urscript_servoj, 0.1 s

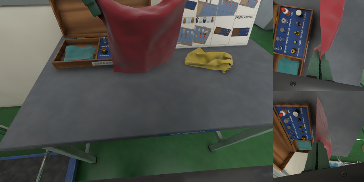R joints 156 35 -86 79 -59 91 128, 563 -140 295, 13 41 -90, -96 -19 -22, 2. L joints 150 27 -81 85 -70 89 -29, 556 71 255, 18 -32 -93, -98 0 -19, 2. Torso joints 263. Base. Head -4 53. Camera 231 -5 355, 60 -4 -80, -7 -100 0
servoj([2.7140, 0.6102, -1.4977, 1.3842, -1.0258, 1.5850, 2.2381]) # right
rq_move(251) # right
servoj([2.6207, 0.4781, -1.4223, 1.4909, -1.2175, 1.5561, -0.4975]) # left
rq_move(251) # left
set_torso([0.263])
set_base([0.000, 0.000, 0.0000])
set_head([-0.0691, 0.9262])

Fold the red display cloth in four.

servoj([2.7061, 0.6519, -1.4962, 1.4317, -1.0360, 1.5307, 2.3472]) # right
rq_move(255) # right
servoj([2.6576, 0.4465, -1.4408, 1.4462, -1.2326, 1.6104, -0.5086]) # left
rq_move(255) # left
set_torso([0.262])
set_base([0.000, 0.000, 0.0001])
